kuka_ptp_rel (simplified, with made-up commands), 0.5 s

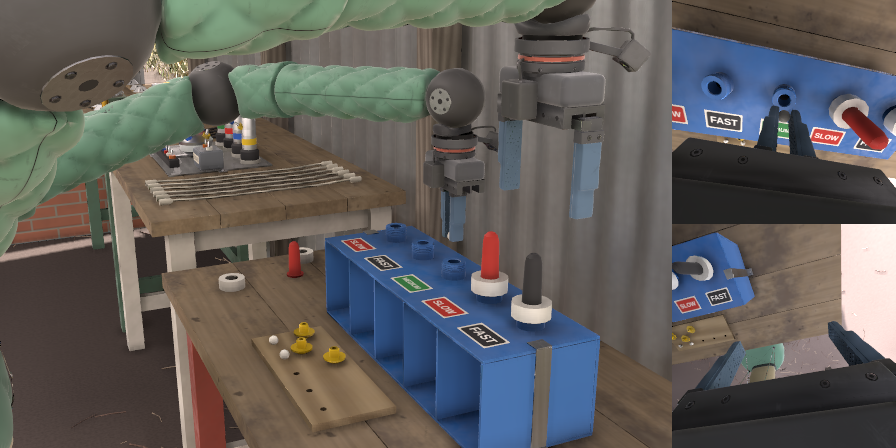R joints -23 133 32 96 128 -88 26, 721 -439 399, 0 0 -100, 0 -100 0, 110. L joints 106 19 -95 82 105 -92 60, 846 -41 226, 0 0 -100, -4 -100 0, 14. Torso joints 479. Base. Camera 236 -1101 611, 35 89 -29, 93 -37 -2

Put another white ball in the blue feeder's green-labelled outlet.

L: PTP_REL {A1 -0.23, A2 -0.21, A3 -0.25, A4 -0.43, A5 -0.11, A6 0.00, A7 1.59}
L: GRIP(8.5)
